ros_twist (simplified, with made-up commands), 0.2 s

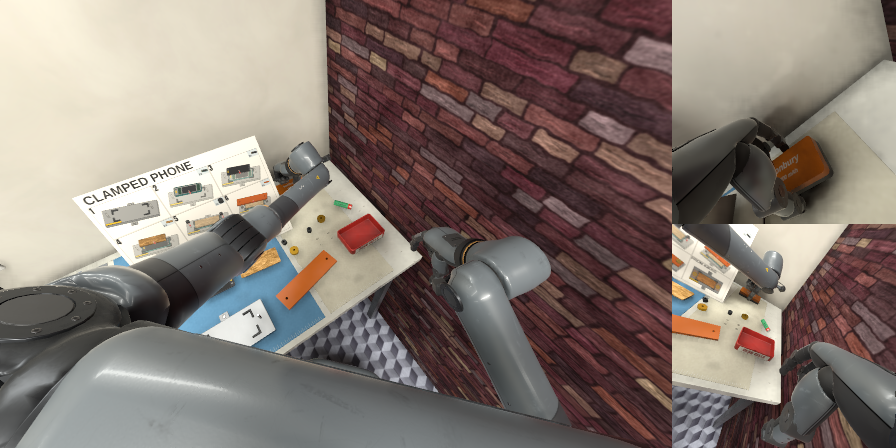R 403 -134 989, 1 0 -100, 91 42 1, 46, tips 17 4 124, 27 88 125, 6 44 75, -13 40 67. L 685 307 843, -12 10 -99, -58 -81 -1, 41, tips 16 -7 124, 27 -85 125, 6 -44 75, -13 -40 67. Base. Head 12 56. Camera 119 15 1506, 55 12 -83, 21 -98 0

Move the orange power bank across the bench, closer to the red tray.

right_twist: {linear: {x: 0.000, y: 0.000, z: 0.000}, angular: {x: 0.00, y: 0.00, z: 0.00}}
right_gripper: {position: 0.046}
right_thumb: {thumb_x: 0.000, thumb_y: 0.000, thumb_z: 0.000}
right_index: {index_x: 0.000, index_y: 0.000, index_z: 0.000}
right_middle: {middle_x: 0.000, middle_y: 0.000, middle_z: 0.000}
right_ring: {ring_x: 0.000, ring_y: 0.000, ring_z: 0.000}
left_twist: {linear: {x: 0.001, y: 0.001, z: -0.003}, angular: {x: 0.00, y: 0.00, z: 0.00}}
left_gripper: {position: 0.041}
left_thumb: {thumb_x: 0.000, thumb_y: 0.000, thumb_z: 0.000}
left_index: {index_x: 0.000, index_y: 0.000, index_z: 0.000}
left_middle: {middle_x: 0.000, middle_y: 0.000, middle_z: 0.000}
left_ring: {ring_x: 0.000, ring_y: 0.000, ring_z: 0.000}
cmd_vel: {linear: {x: 0.000, y: 0.000}, angular: {z: 0.00}}
head: {pan: 0.00, tilt: 0.00}
